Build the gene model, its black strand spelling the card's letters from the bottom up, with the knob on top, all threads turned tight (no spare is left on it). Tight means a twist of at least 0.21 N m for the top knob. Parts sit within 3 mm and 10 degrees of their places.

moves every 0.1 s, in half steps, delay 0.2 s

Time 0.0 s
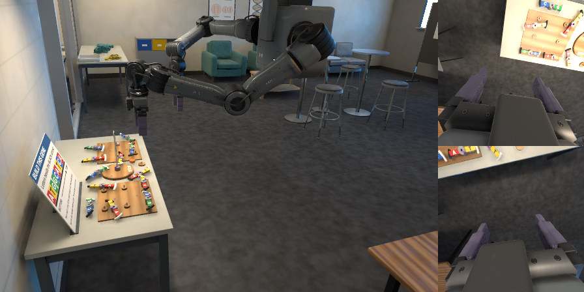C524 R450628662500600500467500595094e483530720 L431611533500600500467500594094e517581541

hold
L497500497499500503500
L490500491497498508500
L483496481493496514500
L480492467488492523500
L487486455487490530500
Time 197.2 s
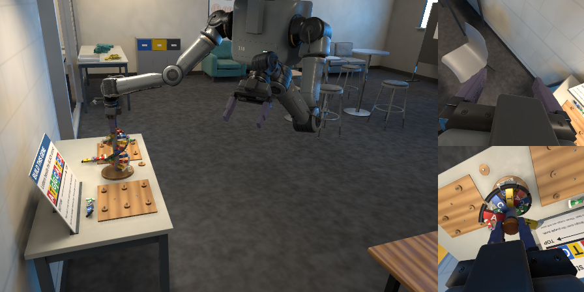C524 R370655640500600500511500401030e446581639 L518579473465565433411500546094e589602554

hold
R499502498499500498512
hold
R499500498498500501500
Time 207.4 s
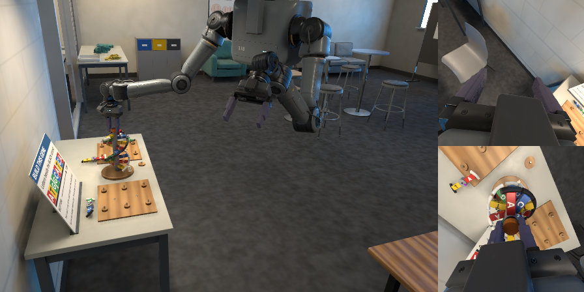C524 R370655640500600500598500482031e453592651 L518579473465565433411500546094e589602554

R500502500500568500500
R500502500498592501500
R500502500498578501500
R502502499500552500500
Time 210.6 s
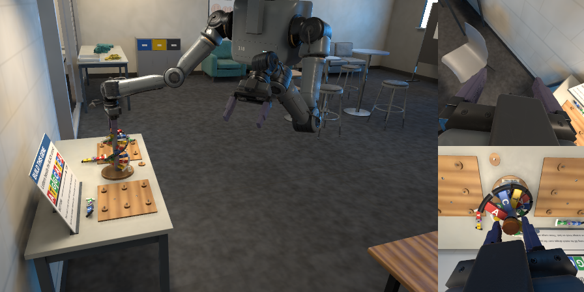C524 R369656640500600500568500427042e449587645 L518579473465565433411500546094e589602554

R500500500498390501500
R500500500500390500500
R500500500500388500500
R500500500498388501500
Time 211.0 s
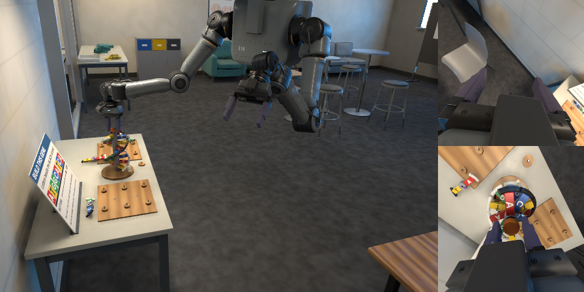C524 R370656639500600500600500493042e453591650 L518579473465565433411500546094e589602554

R501500502498390501500
R500500500498390501500
R500500500498388501500
R500500500500388500500
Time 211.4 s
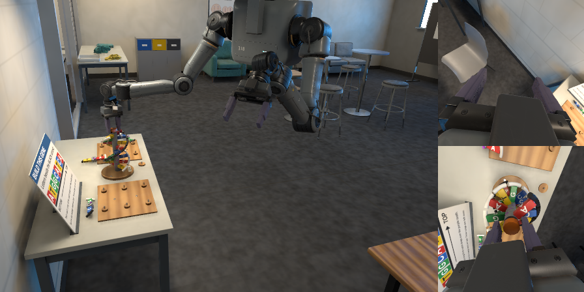C524 R370656640500600500570500572042e457595655 L518579473465565433411500546094e589602554

R500500500500390500500
R498500501500390500500
R498500501498388501500
R500500500498388501500
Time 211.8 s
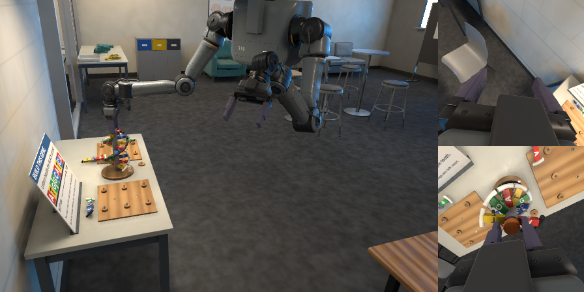C524 R370656639500600500491500600042e458596658 L518579473465565433411500546094e589602554

R500500500500390500500
R500500500500390500500
R499500498500390500500
R500500500500388500500
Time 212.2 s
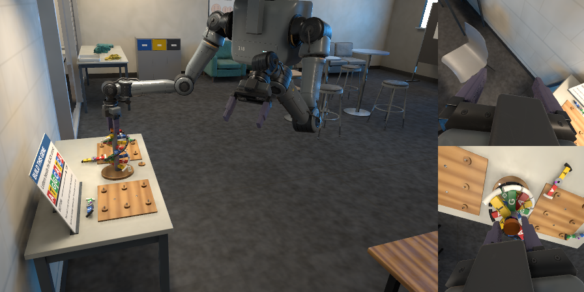C524 R370656640500600500413500549042e457596660 L518579473465565433411500546094e589602554

R500500500500388500500
R500500500498388501500
R500500500498390501500
R500500500500390500500
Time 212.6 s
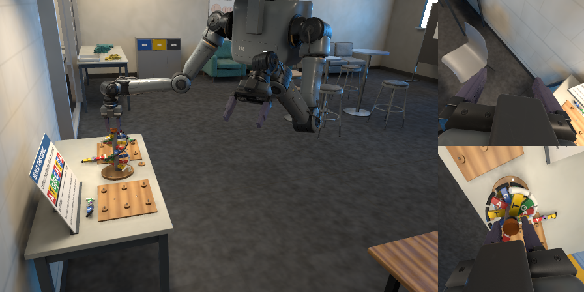C524 R370656640500600500403500476042e453594661 L518579473465565433411500546094e589602554

R500500500500388500500
R500500500500388500500
R500498500500390500500
R500500500500390500500
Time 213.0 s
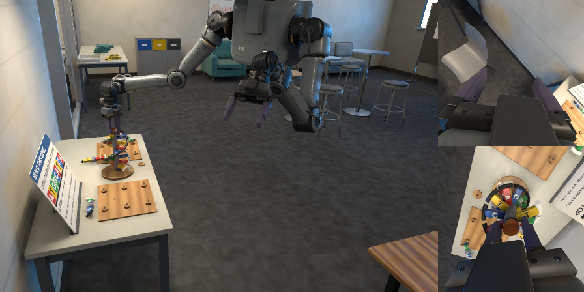C524 R370656639499600500465500406042e445588667 L518579473465565433411500546094e589602554

R500500500500388500484
R500500500499388498500e476474515
R498498501499392498500
R500500500500428500500
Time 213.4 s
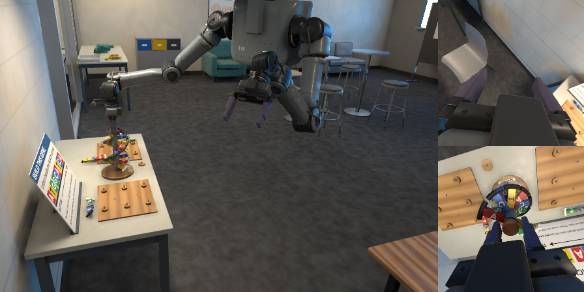C524 R370656639499600500549500413042e439581671 L518579473465565433411500546094e589602554

R500500500500472500500
hold
hold
R499500498500502500492
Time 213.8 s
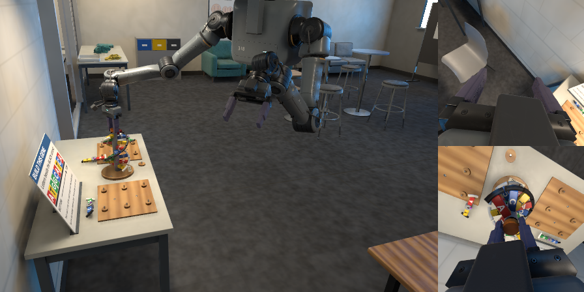C524 R370656640500600500581500441031e437579673 L518579473465565433411500546094e589602554

hold
hold
R499500498500548500500
R499500498500596500500e519522488
R499500498500612500500
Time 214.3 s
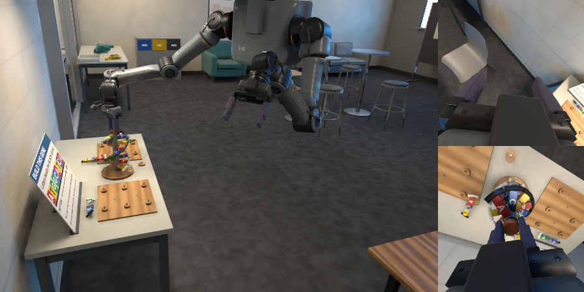C524 R370656640500600500581500441031e437579672 L518579473465565433411500546094e589602554

R499500498500614500500
R499500498500614500500e530530479
R499500498500614500500
R499500498500614500500
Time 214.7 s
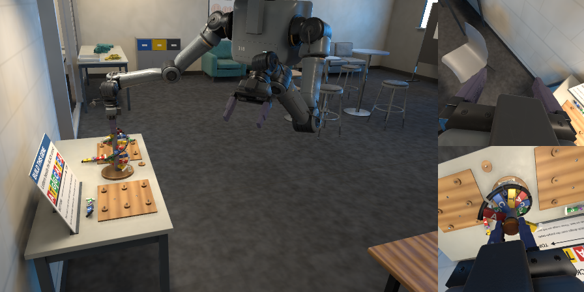C524 R370656640500600500516500401031e441583669 L518579473466565433411500546094e589602554

R499500498500614500500
R499500498500616500500
R499500498500616500500
R499500498500614500500
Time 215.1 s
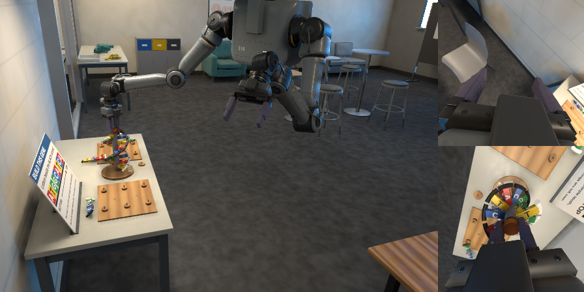C524 R370656640500600500436500423031e448590665 L518579473466565433411500546094e589602554

R499500498497614499500
R499500498497614499500
R499500498500608500500
R499500498500582500500
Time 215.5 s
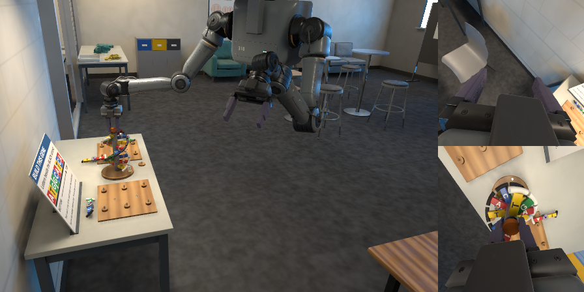C524 R370656640500600500401500510031e455595661 L518579473466565433411500546094e589602554

R499500498498554501500
R499500498500542500500
R499500498500540500500
R499500498498538501500
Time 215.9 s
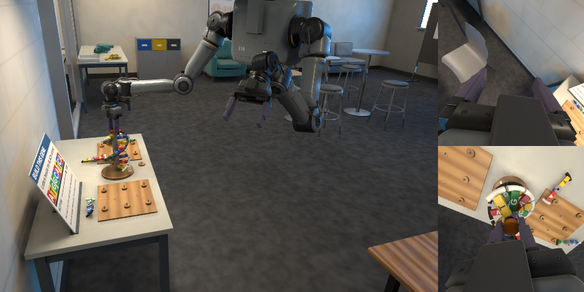C524 R370656640500600500419500558031e457596660 L518579473466565433411500546094e589602554

R499500498498538501500
R499500498500538500500
R499500498500538500500
R499500498498538501500
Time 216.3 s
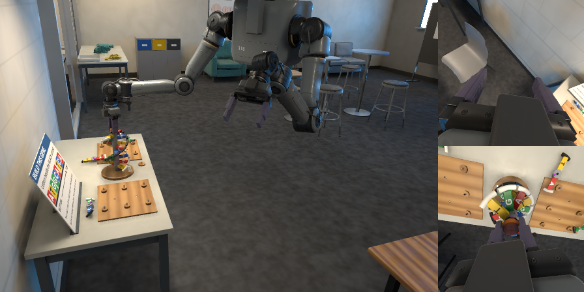C524 R370656640500600500442500581031e458596659 L518579473465565433411500546094e589602554

R499500498500538500500
R499500498500538500500
R499500498498544501500
R499500498498570501500
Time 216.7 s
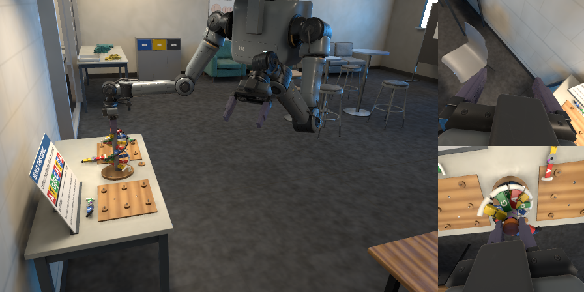C524 R370656640500600500467500594031e458597658 L518579473465565433411500546094e589602554

R499500498500598500500
R499500498500612500500
R499500498498614501500
R499500498498614501500
